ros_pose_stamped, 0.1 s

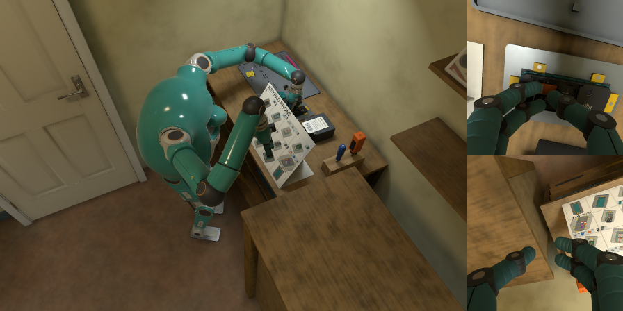R 391 -256 1236, 26 2 -97, -23 97 -4, 22, tips 0 -20 145, 12 19 146, -12 19 147. L 505 298 859, -1 0 -100, 76 65 -1, 3, tips 0 11 146, 12 -12 147, -12 -6 145. Base. Camera 379 -1019 2275, -9 57 -82, 99 11 -3
right_pose: {position: {x: 0.3913, y: -0.2557, z: 1.2360}, orientation: {x: -0.119, y: 0.984, z: -0.005, w: 0.132}}
right_gripper: {position: 0.0220}
right_thumb: {thumb_x: 0.0000, thumb_y: -0.0200, thumb_z: 0.1454}
right_index: {index_x: 0.0115, index_y: 0.0193, index_z: 0.1461}
right_middle: {middle_x: -0.0115, middle_y: 0.0190, middle_z: 0.1465}
left_pose: {position: {x: 0.5053, y: 0.2977, z: 0.8592}, orientation: {x: -0.417, y: -0.909, z: 0.002, w: 0.002}}
left_gripper: {position: 0.0031}
left_thumb: {thumb_x: 0.0000, thumb_y: 0.0108, thumb_z: 0.1456}
left_index: {index_x: 0.0115, index_y: -0.0124, index_z: 0.1468}
left_middle: {middle_x: -0.0115, middle_y: -0.0063, middle_z: 0.1454}
base: {forward: 0.0000, left: 0.0000, turn_left: 0.000}

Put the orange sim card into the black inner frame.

right_pose: {position: {x: 0.3914, y: -0.2558, z: 1.2357}, orientation: {x: -0.119, y: 0.984, z: -0.005, w: 0.131}}
right_gripper: {position: 0.0222}
right_thumb: {thumb_x: 0.0000, thumb_y: -0.0196, thumb_z: 0.1455}
right_index: {index_x: 0.0115, index_y: 0.0187, index_z: 0.1463}
right_middle: {middle_x: -0.0115, middle_y: 0.0192, middle_z: 0.1466}
left_pose: {position: {x: 0.5052, y: 0.2976, z: 0.8588}, orientation: {x: -0.417, y: -0.909, z: 0.002, w: 0.002}}
left_gripper: {position: 0.0022}
left_thumb: {thumb_x: 0.0000, thumb_y: 0.0113, thumb_z: 0.1451}
left_index: {index_x: 0.0115, index_y: -0.0109, index_z: 0.1458}
left_middle: {middle_x: -0.0115, middle_y: -0.0099, middle_z: 0.1464}
base: {forward: -0.0001, left: 0.0001, turn_left: 0.000}
